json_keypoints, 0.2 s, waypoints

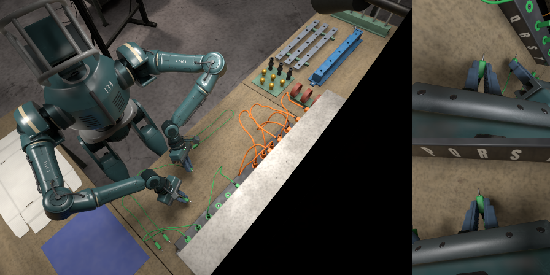R 498 36 50, 39 29 -88, 43 -89 -10, 11. L 418 135 88, 49 -10 -87, 49 -79 36, 11. Base. Camera 878 -32 1134, -43 26 -86, 65 76 -9
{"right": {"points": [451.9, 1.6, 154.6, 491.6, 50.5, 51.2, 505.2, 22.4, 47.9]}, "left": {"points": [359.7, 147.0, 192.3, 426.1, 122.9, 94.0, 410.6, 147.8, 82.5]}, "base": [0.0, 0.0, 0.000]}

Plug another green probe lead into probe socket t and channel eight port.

{"right": {"points": [438.4, -39.2, 170.3, 466.1, 18.1, 68.1, 471.5, -0.4, 61.2]}, "left": {"points": [339.9, 146.7, 241.0, 374.1, 118.4, 129.1, 363.9, 135.2, 123.5]}, "base": [-0.1, 0.1, 0.000]}
